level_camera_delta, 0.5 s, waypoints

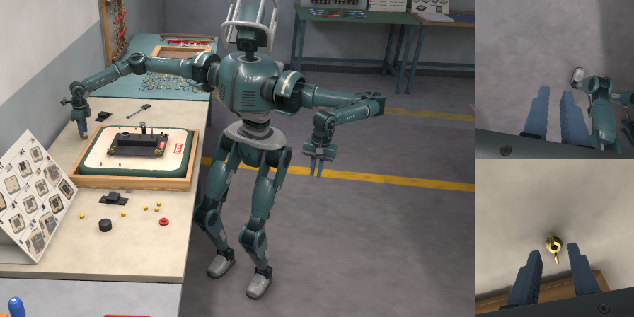R -693 988 1925, 0 100 0, 9 0 100, 30. L 316 844 1382, -1 100 1, -90 -1 43, 14. Base. Camera 1030, 2 50 87, 100 -4 0

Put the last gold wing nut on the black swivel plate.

R501525498500501500500 L500500500
